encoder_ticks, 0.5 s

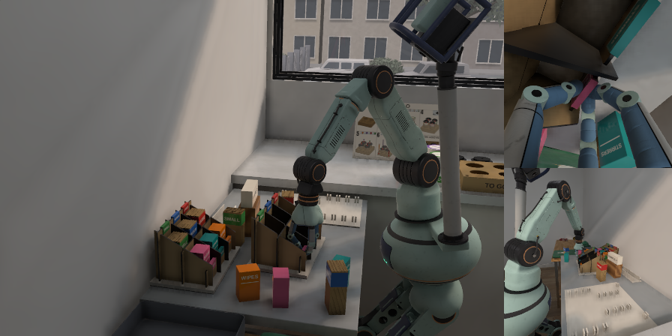R joints -37 22 110 -6 40 -125, 352 284 64, 0 3 -100, -97 24 0, 3, tips 0 -15 146, 3 4 145, -7 4 144. Torso joints 252. Base. Camera 452 1712 750, 4 -96 -29, -100 -5 1
1628,2302,3297,1976,2498,630,3,0,-15,146,3,4,145,-7,4,144,252,0,0,2048

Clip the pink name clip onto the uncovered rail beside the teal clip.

1627,2300,3297,1977,2500,630,11,0,-20,146,7,7,146,-10,7,145,252,0,0,2048
